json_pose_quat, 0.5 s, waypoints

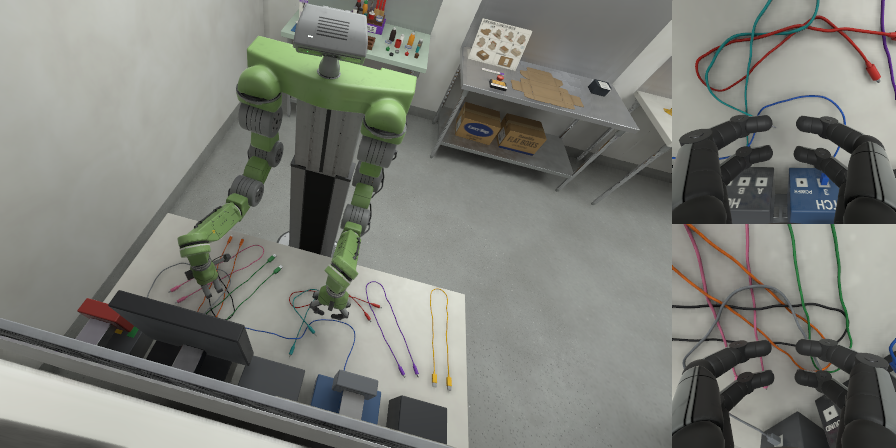R 533 -237 74, 7 1 -100, 65 76 5, 23, tips 19 -19 130, 18 20 131, -18 19 130, -18 -19 131. L 517 186 106, 10 0 -100, 1 100 0, 23, tips 18 19 131, 18 -20 130, -18 -20 131, -18 19 130. Base. Camera 893 155 1124, -59 -2 -81, -22 96 14
{"right": {"position": [0.533, -0.237, 0.074], "rotation": [0.030, 0.348, 0.937, 0.016], "gripper": 0.023, "thumb": [0.019, -0.019, 0.130], "index": [0.018, 0.020, 0.131], "middle": [-0.018, 0.019, 0.130], "ring": [-0.018, -0.019, 0.131]}, "left": {"position": [0.517, 0.186, 0.106], "rotation": [0.050, 0.002, 0.999, -0.001], "gripper": 0.023, "thumb": [0.018, 0.019, 0.131], "index": [0.018, -0.020, 0.130], "middle": [-0.018, -0.020, 0.131], "ring": [-0.018, 0.019, 0.130]}, "base": [0.000, 0.000, 0.000]}

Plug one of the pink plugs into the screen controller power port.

{"right": {"position": [0.566, -0.316, 0.033], "rotation": [0.009, 0.318, 0.948, -0.002], "thumb": [0.019, -0.020, 0.130], "index": [0.018, 0.019, 0.130], "ring": [-0.018, -0.019, 0.130]}, "left": {"position": [0.550, 0.207, 0.127], "rotation": [0.029, 0.003, 1.000, -0.003], "middle": [-0.018, -0.020, 0.130]}}
